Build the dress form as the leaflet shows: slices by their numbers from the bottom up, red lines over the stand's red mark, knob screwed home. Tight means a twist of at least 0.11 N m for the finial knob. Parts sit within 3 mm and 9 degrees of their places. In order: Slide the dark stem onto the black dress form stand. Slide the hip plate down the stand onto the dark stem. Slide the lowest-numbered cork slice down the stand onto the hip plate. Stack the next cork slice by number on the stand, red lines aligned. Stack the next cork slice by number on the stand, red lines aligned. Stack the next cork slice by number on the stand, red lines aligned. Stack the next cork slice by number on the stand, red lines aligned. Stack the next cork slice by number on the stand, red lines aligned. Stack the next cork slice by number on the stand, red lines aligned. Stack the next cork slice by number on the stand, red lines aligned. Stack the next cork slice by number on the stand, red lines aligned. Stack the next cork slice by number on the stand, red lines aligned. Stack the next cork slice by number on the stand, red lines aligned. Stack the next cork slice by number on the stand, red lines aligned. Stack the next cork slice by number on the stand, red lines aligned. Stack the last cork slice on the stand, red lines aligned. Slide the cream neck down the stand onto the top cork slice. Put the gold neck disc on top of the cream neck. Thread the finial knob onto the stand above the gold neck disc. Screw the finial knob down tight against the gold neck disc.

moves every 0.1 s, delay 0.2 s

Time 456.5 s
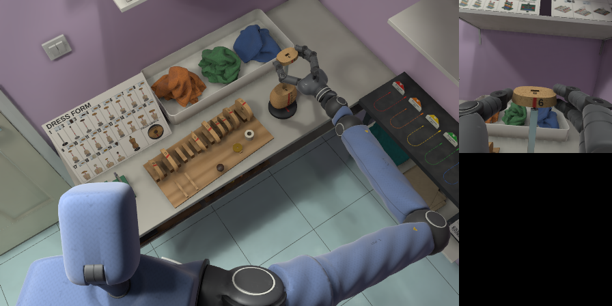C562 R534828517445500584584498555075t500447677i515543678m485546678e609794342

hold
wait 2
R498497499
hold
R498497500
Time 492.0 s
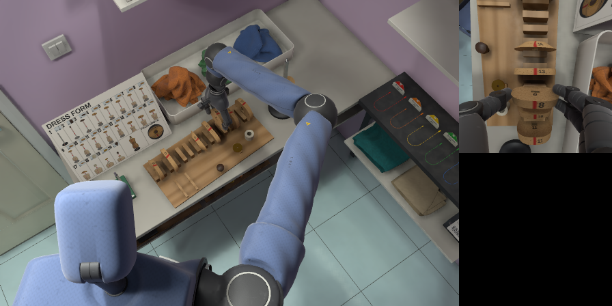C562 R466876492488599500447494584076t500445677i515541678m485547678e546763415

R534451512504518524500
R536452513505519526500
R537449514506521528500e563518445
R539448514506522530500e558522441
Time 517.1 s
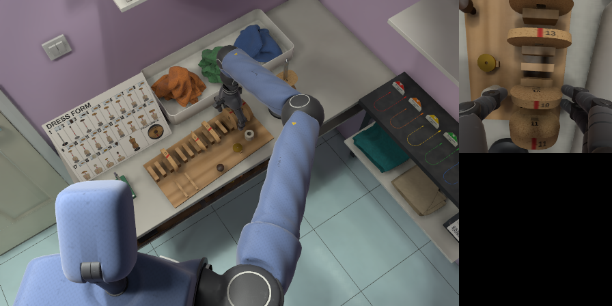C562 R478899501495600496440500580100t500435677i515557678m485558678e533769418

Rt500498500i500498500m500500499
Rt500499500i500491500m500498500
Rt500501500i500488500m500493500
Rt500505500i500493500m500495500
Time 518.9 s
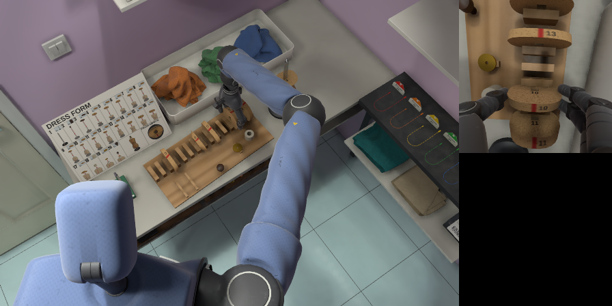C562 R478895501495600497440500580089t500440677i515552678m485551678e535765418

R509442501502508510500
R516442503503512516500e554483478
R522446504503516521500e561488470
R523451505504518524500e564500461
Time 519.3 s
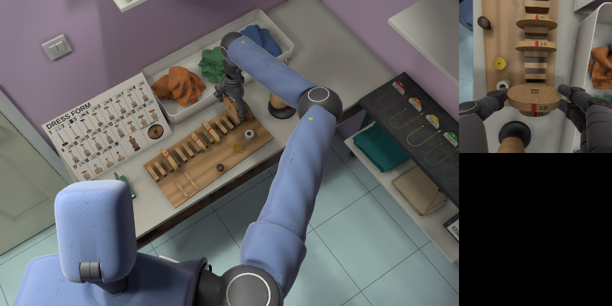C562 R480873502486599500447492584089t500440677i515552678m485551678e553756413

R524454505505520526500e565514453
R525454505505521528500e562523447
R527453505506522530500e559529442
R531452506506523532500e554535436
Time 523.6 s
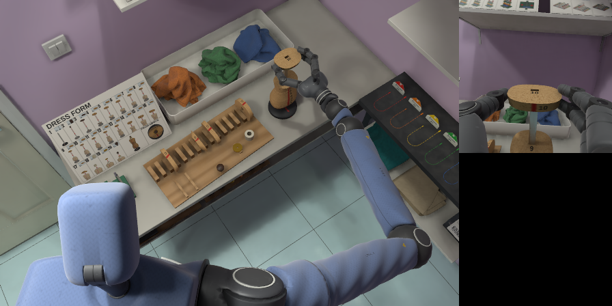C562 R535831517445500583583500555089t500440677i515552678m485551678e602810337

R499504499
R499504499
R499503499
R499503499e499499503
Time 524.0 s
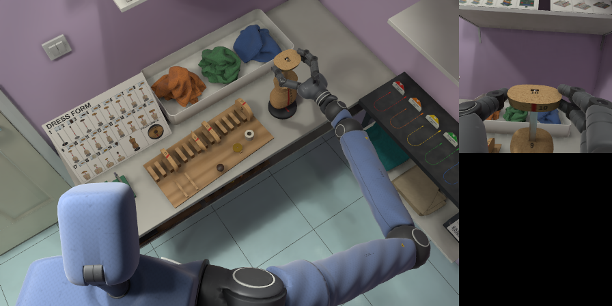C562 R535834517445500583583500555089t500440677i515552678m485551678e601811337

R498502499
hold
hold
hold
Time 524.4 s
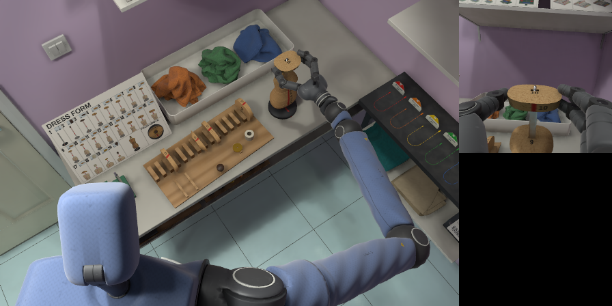C562 R535836517445500583583500555089t500440677i515552678m485551678e601811337

R499505499
R499514499
R498529499
R498538499
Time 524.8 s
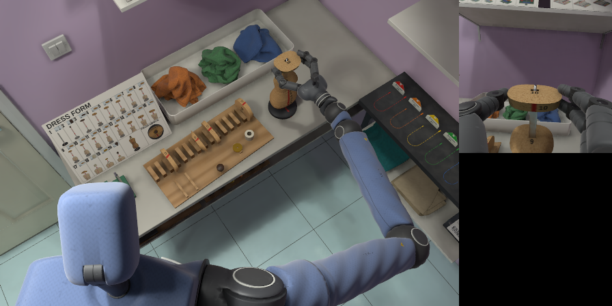C562 R535837517445500583583500555089t500440677i515552678m485551678e600811337

R498538499e486514506
R499530499
R499518499
R499509499
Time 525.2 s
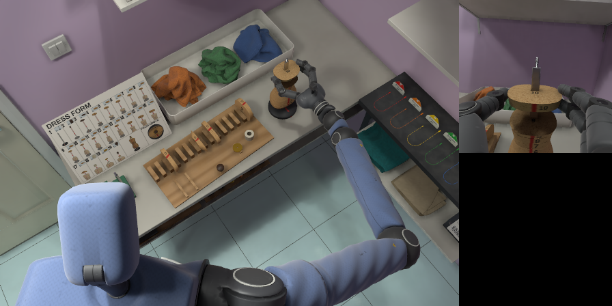C562 R535852517445500583583500555089t500440677i515552678m485551678e595817339

hold
hold
hold
R499499498t500503500i500497500m500497500
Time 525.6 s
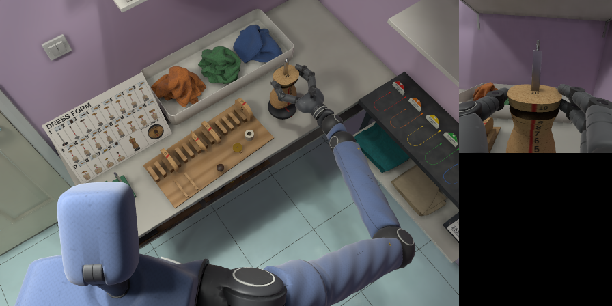C562 R535856517445500583583500555089t500440677i515552678m485551678e594819339

R500500497t500501500i500499500m500500501
R500500496t500498500i500502500m500502500
R501500496t500497500i500503500m500503500
R501498496t500496500i500504500m500503499
R501497496t500493500i500511500m500510500
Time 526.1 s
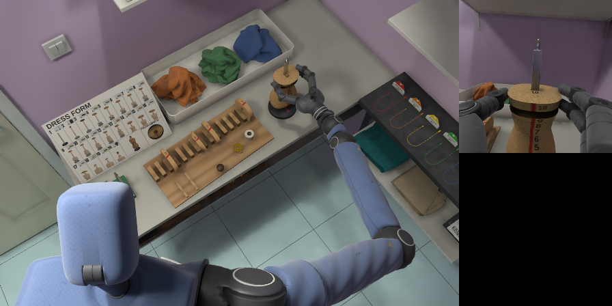C562 R536857516445500583583500555091t500439677i515553679m485553679e594819338

R503495493t500484500i500518500m500518500
R506493487i500519500m500519500
R509489477499498497500i500513499
R510485468498494493500i500506499
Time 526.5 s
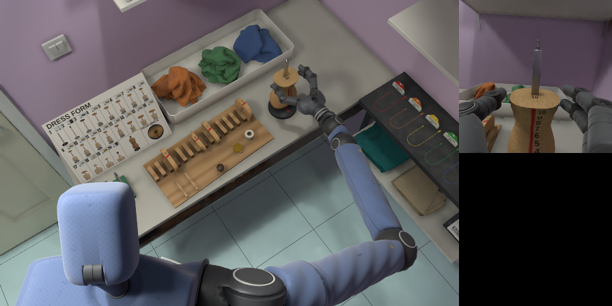C562 R537857515445500583583500555111t500430677i515564679m485564679e595818336

R507479463497489487500e536456485
R499478463496484481500t500500499e537445493
R489479470495480475500t500501500e526452505
R481483476494478473500e513466516
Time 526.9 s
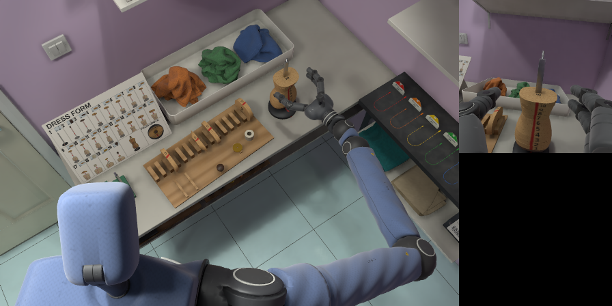C562 R541850501438510578577491563133t500421677i515577678m485576679e610802328

R476487483493478473500e502477528
R475491488493479475500e497478536
R474493492494480477500e494475544
R472497496494481477500e491470552
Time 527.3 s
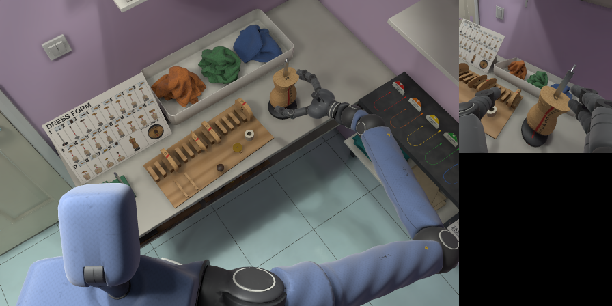C562 R535846492428536560554474580132t500422677i515577678m485576678e613793332

R467502500494481476500
R464507504494480475500
R463515511493480474500
R462521517493480473500
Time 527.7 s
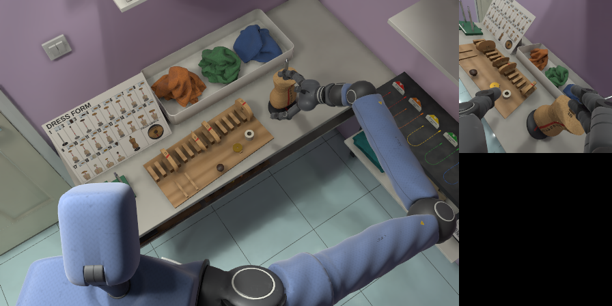C562 R524847489431561539522467592132t500422677i515577678m485576678e609783350

R463525521494481474500
R468526522495483476500e443472575
R471527523495484478500e439464571
R475525523496485479500e436459566
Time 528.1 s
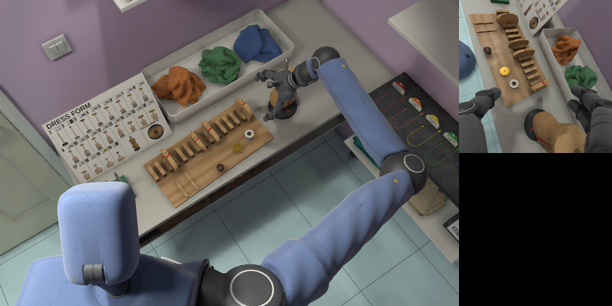C562 R510856495449584517485472595132t500422677i515577678m485576678e592774379

R477524522496486480500e430470559
R479524521497487481500e426485552
R478525519497488482500e422495546
R480526518498489484500e423500539
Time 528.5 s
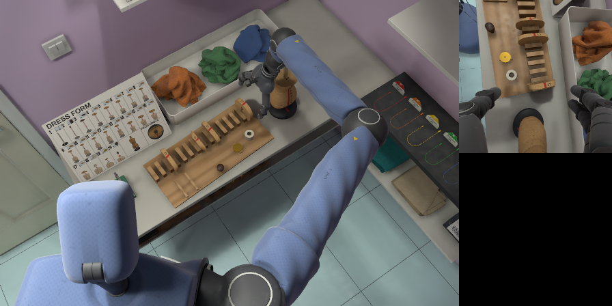C562 R499869503472596503458485590132t500422677i515577678m485576678e567761404

R483522514498491487500e431498530
R490515508500495491500e455497518
R496506503501498495500e477498508
hold
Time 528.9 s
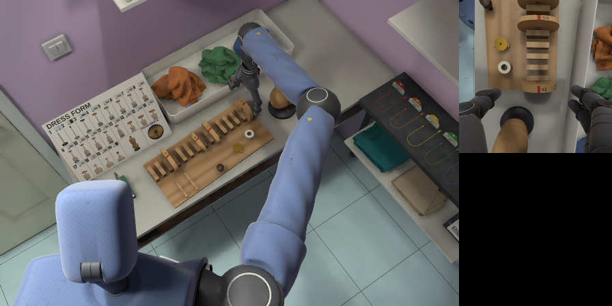C562 R492881511493600496442499582132t500422677i515577678m485576678e536758419

hold
hold
R498499500
hold
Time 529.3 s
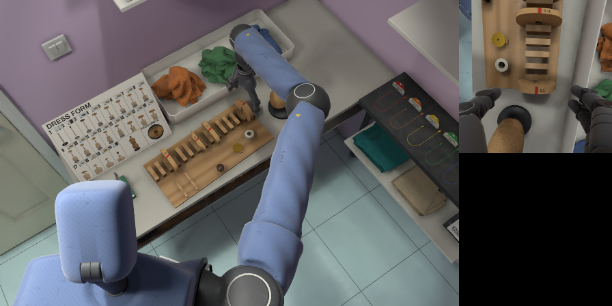C562 R492882511495600497442500581132t500422677i515577678m485576678e535758420

hold
hold
hold
R500498498
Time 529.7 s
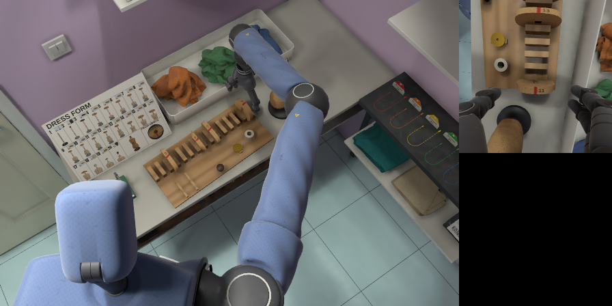C562 R491883512496600497441500581132t500422677i515577678m485576678e535758420

R500498498
hold
hold
R498508498t500503500i500496500m500498500
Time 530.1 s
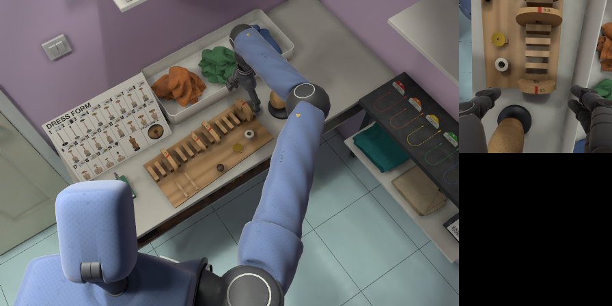C562 R492882511496600497442500581132t500422677i515577678m485576678e535758420

R498519497t500511500i500488500m500489500
R498531497t500511500i500488500
R498535498500500500500t500509500i500488500m500489500
R498529498t500505500i500488500m500489500
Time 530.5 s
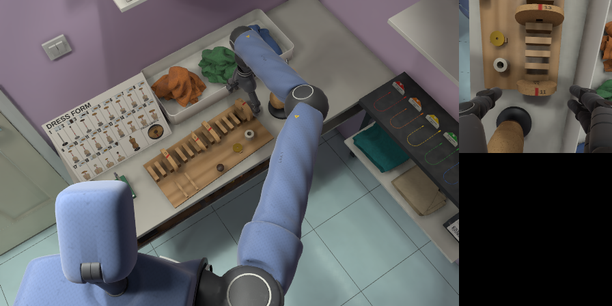C562 R492886511496600497441500581124t500426677i515572678m485573678e534760420

R498519498t500504500i500488500m500489500
R499507499t500505499i500496500m500489499
Rt500508500i500501501m500496500
Rt500509500i500503500m500502500
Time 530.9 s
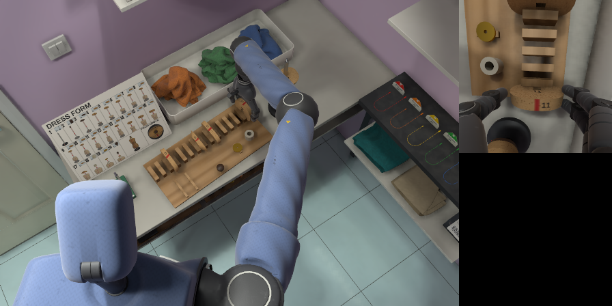C562 R491899511495600496441500581099t500436677i515558678m485557678e528769419

Rt500499500i500495500m500498500
Rt500500501i500490500m500493500
Rt500501500i500489500m500491500
Rt500504500i500492500m500494500
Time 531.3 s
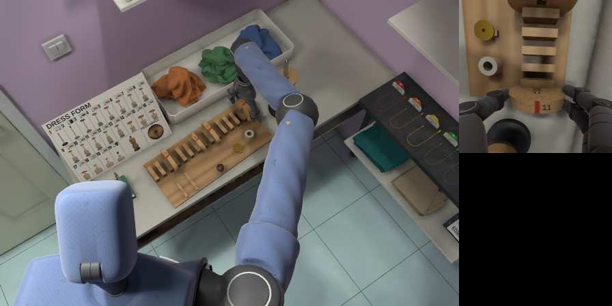C562 R491899511495600497441500581096t500440677i515560678m485558678e529769419

Ri500494500m500496500
Rm500497500
hold
hold
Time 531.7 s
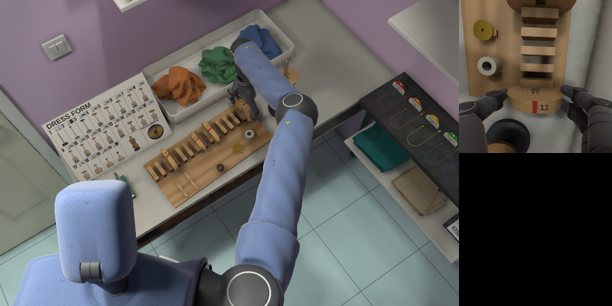C562 R491899511495600497441500581095t500438677i515557678m485554678e529769419

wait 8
R500496498
R500491499
R499479499
R499466499e507481501
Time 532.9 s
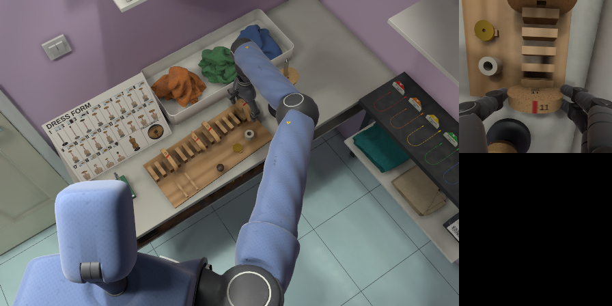C562 R491899511495600497441500581095t500438677i515557678m485554678e529769419

R502452499501503504500e522475499
R505443500501506508500e533473492
R511442500502511515500e548477485
R512445500503515520500e559486473
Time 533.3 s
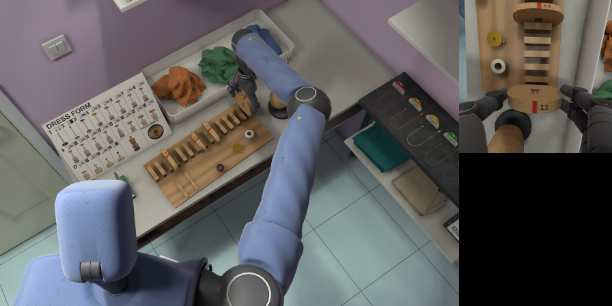C562 R492884511492600498444497583095t500438677i515557678m485554678e537761419

R516447501504518524500
R516450501505519526500
R517452501505520527500
R517449501505521528500
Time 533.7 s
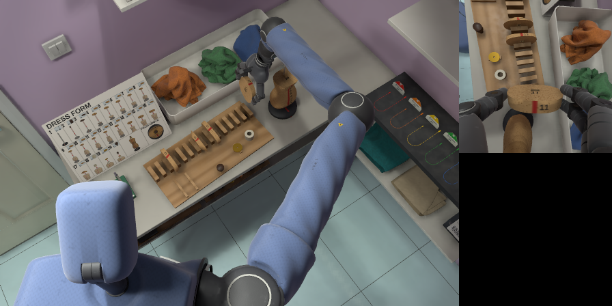C562 R497861512466594507466481592095t500437677i515556678m485554678e562753409

R518447501506523530500e555529444
R521448501507523531500
R525451501507523532500
R527456501507523531500
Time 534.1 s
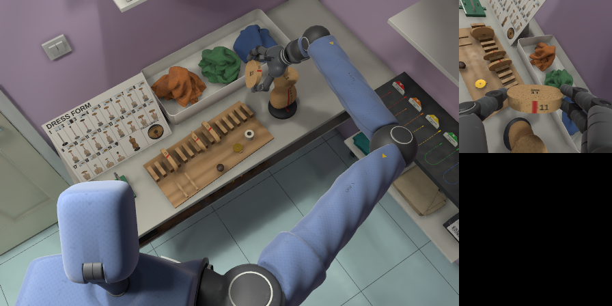C562 R504840513439574528505469595095t500437677i515556678m485554678e588762388

R528466501507521529500
R528474501507520527500e517543449
R527483501506519526500e511542453
R527493500506518524500
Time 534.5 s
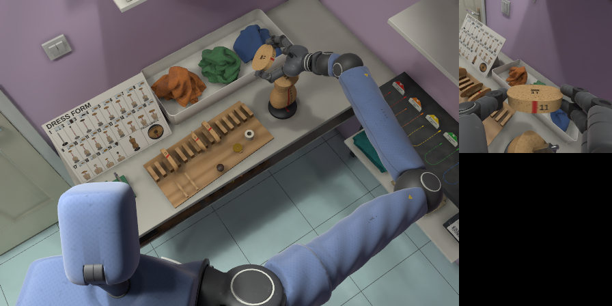C562 R517821515428540556550474583095t500437677i515556678m485554678e605781359

R525503499506517523500
R525509498506517522500
R523516498506517521500
R521521498505515518500
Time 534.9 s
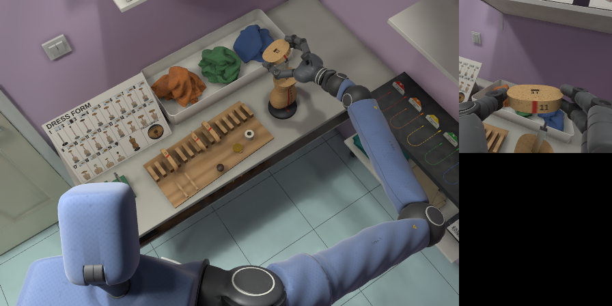C562 R528820516435515574574490567095t500437677i515556678m485554678e606797343

R514519498504510512500
R507511499503506506500
R501505499
hold
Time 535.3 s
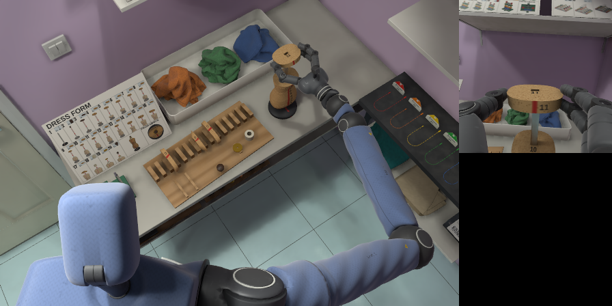C562 R535826516444501583583501556095t500437677i515556678m485554678e603809336

hold
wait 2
R498498500
R497498501
hold
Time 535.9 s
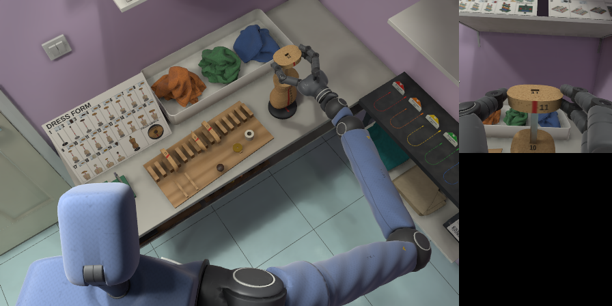C562 R535827516446500584584501554095t500437677i515556678m485554678e601811335

hold
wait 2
R500499499
R500501499
R500502498e500498502
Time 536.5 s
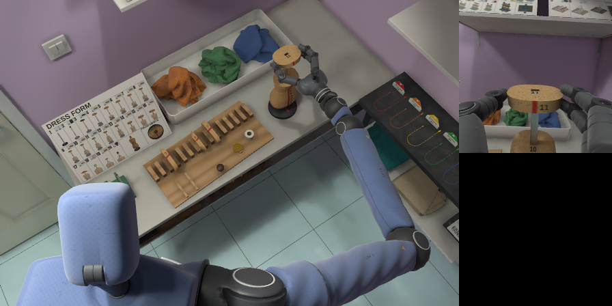C562 R535827517446500584584501554095t500437677i515556678m485554678e601811336

R500503498
R500503499500500500500
R499505499
R499504499
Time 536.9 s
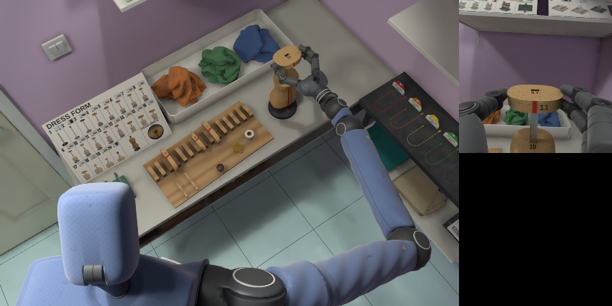C562 R535829516446500584584501554095t500437677i515556678m485554678e601811336

R498504499
R498504499
R498504499
R498503499
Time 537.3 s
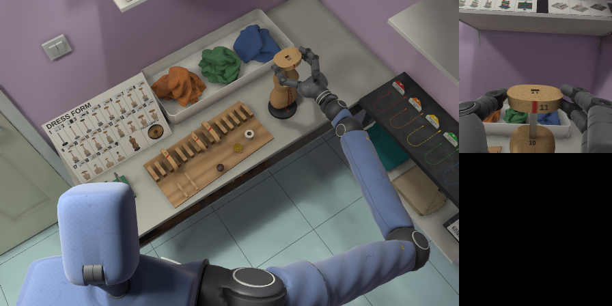C562 R535831516446500584584501554095t500437677i515556678m485554678e601812336

R498503499
R499504499
R499504499
R498503499
